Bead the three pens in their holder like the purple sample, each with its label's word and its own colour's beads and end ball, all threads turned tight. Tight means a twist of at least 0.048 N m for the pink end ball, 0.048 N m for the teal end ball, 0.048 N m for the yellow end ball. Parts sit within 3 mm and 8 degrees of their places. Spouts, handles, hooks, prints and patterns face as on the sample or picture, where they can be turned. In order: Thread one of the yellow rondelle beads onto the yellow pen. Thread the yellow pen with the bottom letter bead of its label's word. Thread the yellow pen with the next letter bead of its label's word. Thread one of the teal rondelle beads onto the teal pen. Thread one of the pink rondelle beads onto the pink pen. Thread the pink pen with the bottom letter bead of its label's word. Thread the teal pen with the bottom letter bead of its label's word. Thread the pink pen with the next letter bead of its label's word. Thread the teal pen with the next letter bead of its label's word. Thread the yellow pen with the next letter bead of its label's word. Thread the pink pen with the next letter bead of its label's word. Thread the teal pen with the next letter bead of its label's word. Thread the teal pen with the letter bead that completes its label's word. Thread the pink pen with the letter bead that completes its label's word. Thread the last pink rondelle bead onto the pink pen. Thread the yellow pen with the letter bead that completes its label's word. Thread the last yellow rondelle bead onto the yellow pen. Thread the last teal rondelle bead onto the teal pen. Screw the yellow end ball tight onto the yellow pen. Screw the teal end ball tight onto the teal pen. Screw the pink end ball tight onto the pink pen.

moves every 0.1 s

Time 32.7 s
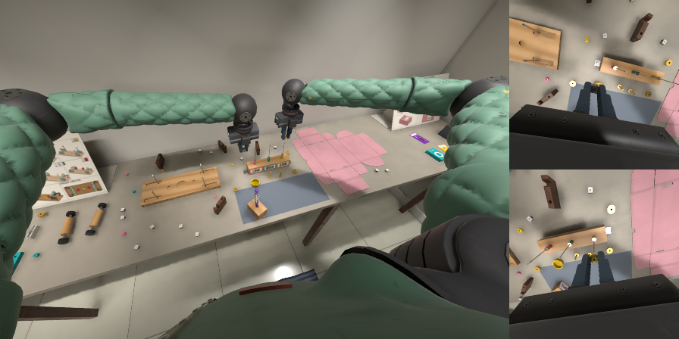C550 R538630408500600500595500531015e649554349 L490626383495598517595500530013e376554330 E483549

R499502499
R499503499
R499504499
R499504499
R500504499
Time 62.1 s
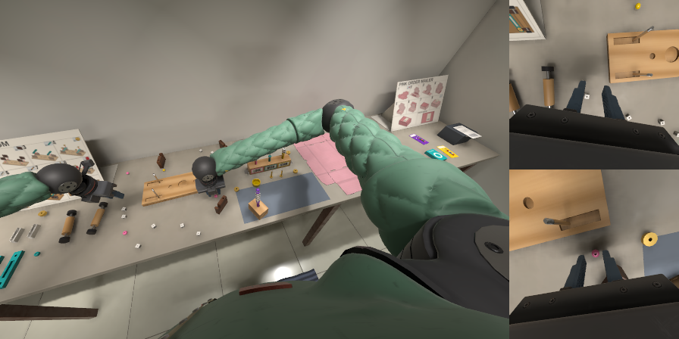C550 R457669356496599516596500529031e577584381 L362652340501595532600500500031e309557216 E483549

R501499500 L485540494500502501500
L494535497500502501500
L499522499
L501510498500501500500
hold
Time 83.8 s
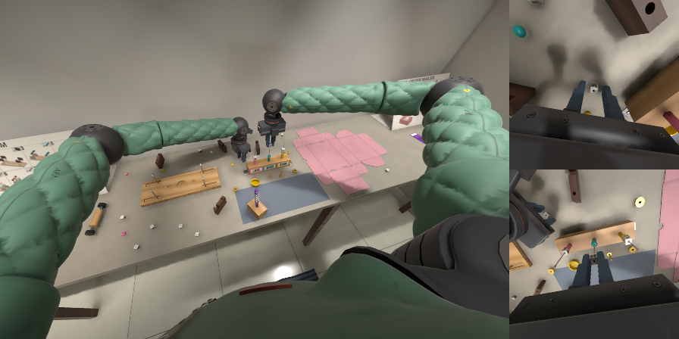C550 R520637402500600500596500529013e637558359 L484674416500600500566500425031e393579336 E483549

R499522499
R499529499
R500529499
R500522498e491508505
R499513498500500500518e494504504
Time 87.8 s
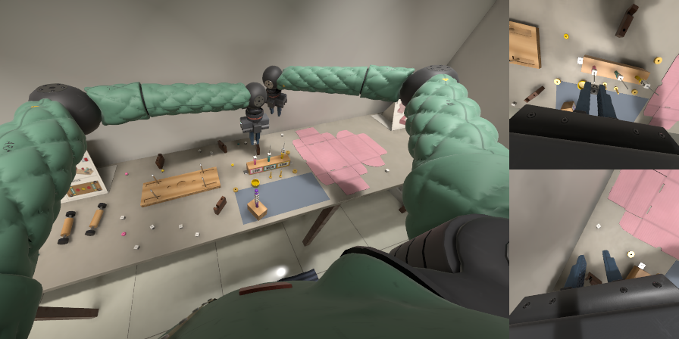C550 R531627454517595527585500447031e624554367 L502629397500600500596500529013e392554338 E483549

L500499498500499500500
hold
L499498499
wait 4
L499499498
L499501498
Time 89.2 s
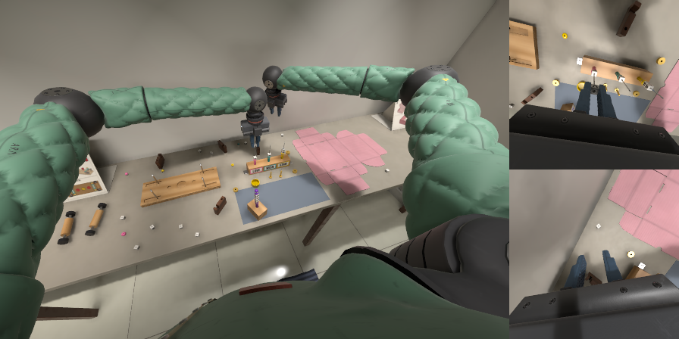C550 R531627454517595527585500447031e624554367 L502633397500600500596500529013e392556338 E483549

L500504499
L500504498
L499504498
L499505499
L499504499
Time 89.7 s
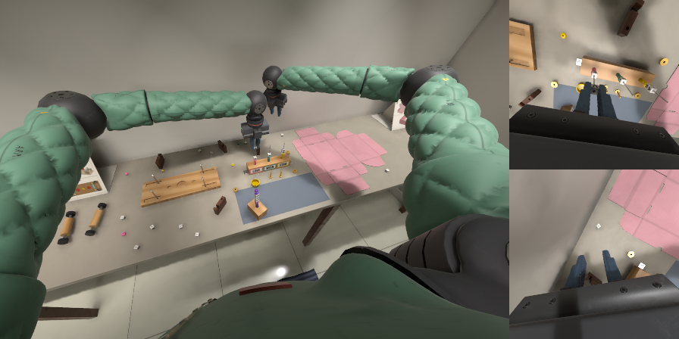C550 R531627454517595527585500447031e624554367 L502636397500600500596500529013e392558338 E483549

L499502499
hold
hold
L500498498
hold
hold
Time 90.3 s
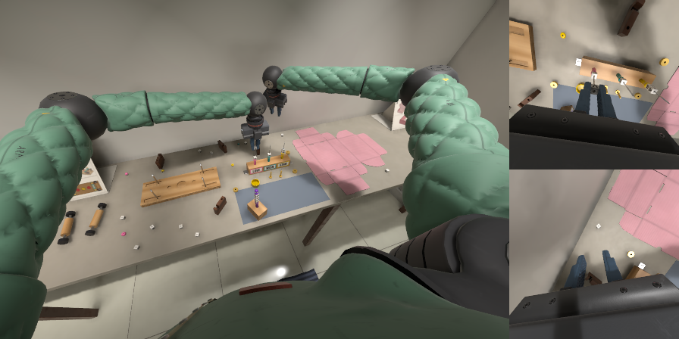C550 R531627454517595527585500447031e624554367 L502636397500600500596500529013e392559338 E483549

L499507499
L499516499
L499522499
L500523499e508515502
L500519498
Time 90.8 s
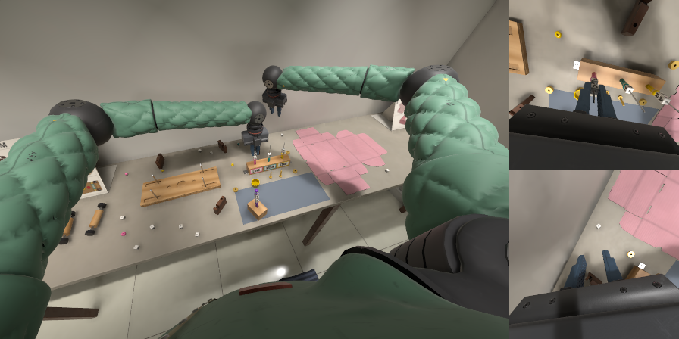C550 R531626454517595527585500447031e624553367 L502647397500600500596500529013e393563338 E483549

L500511498501500500518
hold
L499500499
hold
R498499499 L500497499
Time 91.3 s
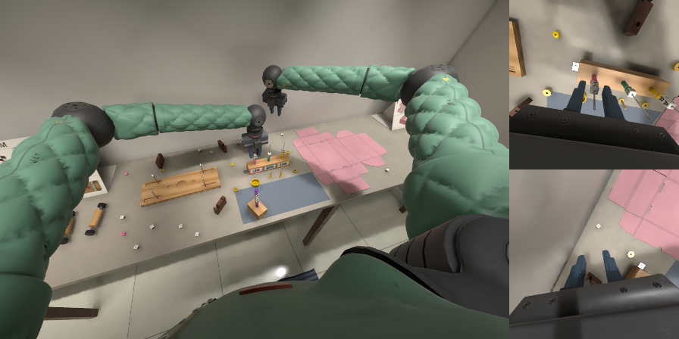C550 R531626454517595527585500447031e624554367 L502649397500600500596500529031e393565338 E483549

R490502498 L500489499
R481507496 L499478499
R469513495 L499465498
R460517494 L498456496e500482501
R454520494 L494455491500501500500e495477499
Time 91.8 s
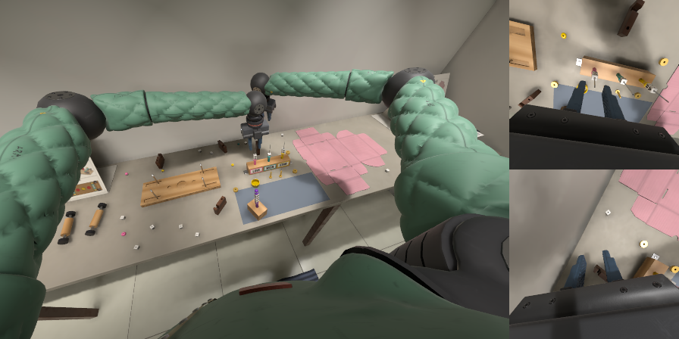C550 R515634453517595527585500447031e614557371 L502633396500600501596500529031e391558337 E483549

R453521493 L488461482500502500500
R453522493 L481480470500503500500
R454522493 L475498461499504500500
R460531494 L471509457499505500500
R468538495 L471511456500505500500
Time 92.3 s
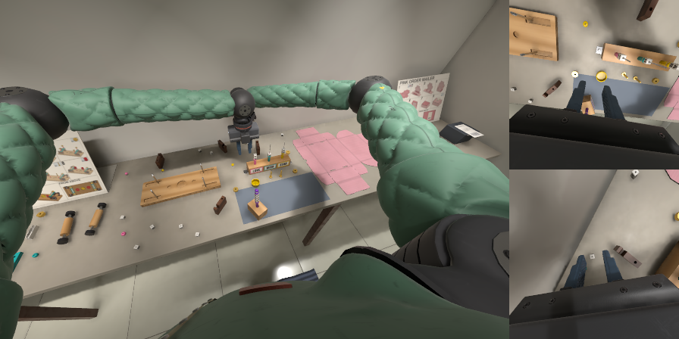C550 R492649450518595527585499447031e594565379 L490628378500600501598500522031e377553331 E483549

R482543497e471525504 L472511457500505500500e469506481
R493543498e478523502 L472512456499504500500e470505479
R498534499e484522500 L473511457499504500500e470507479
R499522498 L472511457500504500500e470508477
R500511498 L471511456500504500500
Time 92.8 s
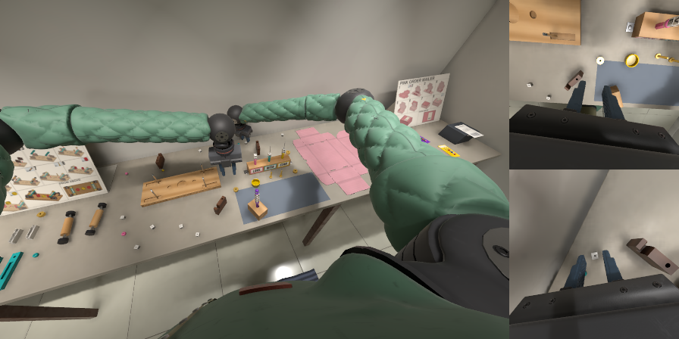C550 R489668450518595527585499447031e587574379 L475635355500600501599500514031e359554318 E483549

L471511456499504500500
L471511458499504500500
L471511458500504501500
L473510458500504501500e473505472
L472511457499504500500e472505468
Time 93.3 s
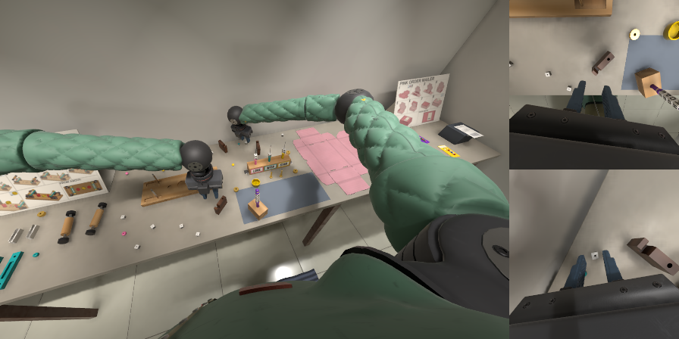C550 R489668450517595527585500447031e587575379 L460641332500600501600500506031e343558303 E483549

L472513458499504500500e472508466
L474517460500504500500e474511466
L477526463500503500500e479516469
L480533470500503500500
L487539479500503501500
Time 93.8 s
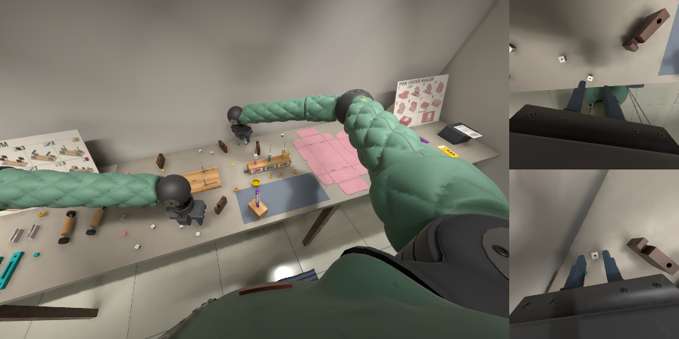C550 R490668450518595527585500447031e587575380 L447656313501600501600499499031e330565286 E483549

L493539488500503501500
L497533494e501518498
L499522498500501500500
L501511499
L501502499
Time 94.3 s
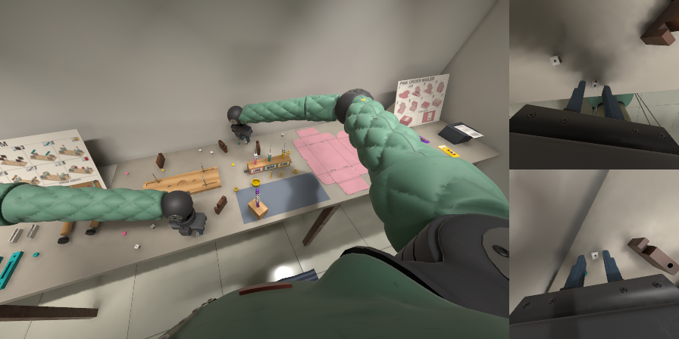C550 R489668450517595527585500447031e587575380 L445669311500600500600500496031e330574283 E483549

hold
hold
hold
hold
R501499499 L502499500
R502499499
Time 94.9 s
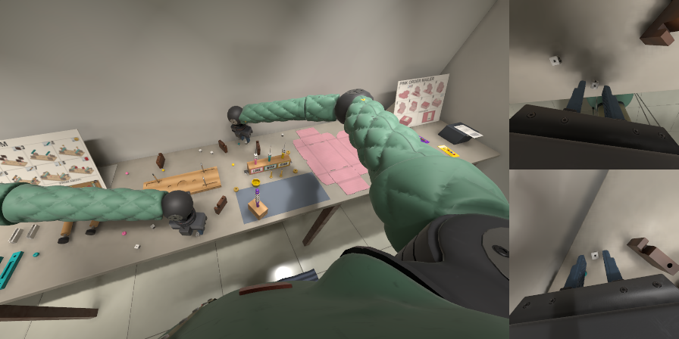C550 R490668450517595527585500447031e587575380 L446669311500600500600500497031e330574284 E483549

hold
hold
L501499499
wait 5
R501504500500501500500 L501504498500501500500
R501510500500502500500 L501510498500502500500
R500513499500502501500 L501512498
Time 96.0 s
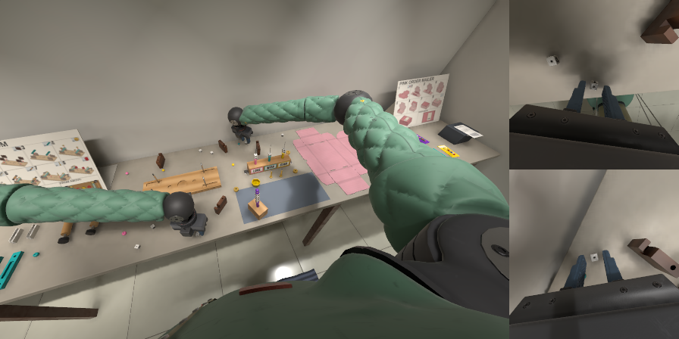C550 R490671451518595527584500446031e587576380 L446671311500600500600500495031e330575284 E483549

R500510499 L500510499
R501505499 L500506499
hold
hold
R500498499500500500478 L501499499500500500478
